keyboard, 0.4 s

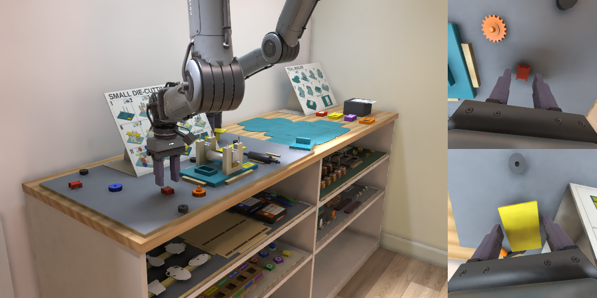R -36 407 1575, 0 100 0, -32 0 -95, 74. L -155 413 1052, 0 100 0, -74 0 -67, 40. Base. Camera 1307, 0 30 96, 100 0 0

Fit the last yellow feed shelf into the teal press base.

R> f1 x40
